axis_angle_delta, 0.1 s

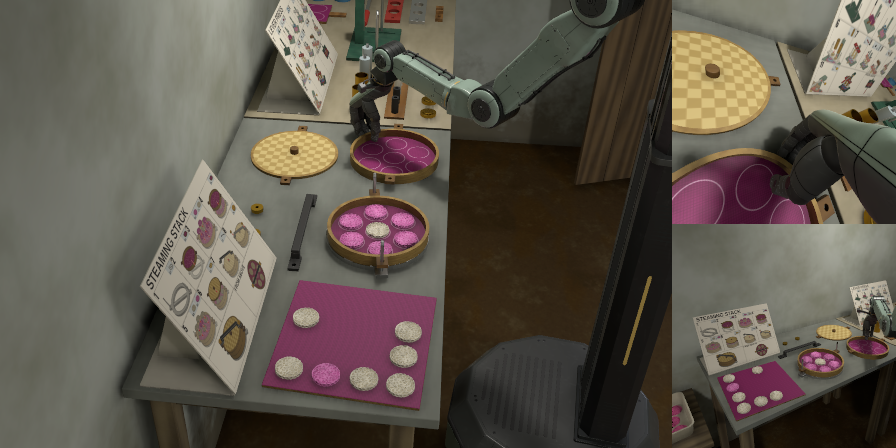R 627 -320 28, -22 17 -96, 76 -59 -27, 27, tips 20 34 148, 27 81 149, 5 80 150, -16 80 146. Base. Camera 176 1644 1214, 22 -77 -60, -96 -27 0

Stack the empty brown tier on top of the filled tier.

position: 0.0 0.0 0.0; rotation: -0.64 -0.75 -0.17 0.1; gripper: 2.0; thumb: 0.1 0.8 -0.2; index: 0.0 -0.5 -0.1; middle: 0.0 -0.3 -0.1; ring: 0.0 -0.3 0.0
base: 0.0 0.0 0.0
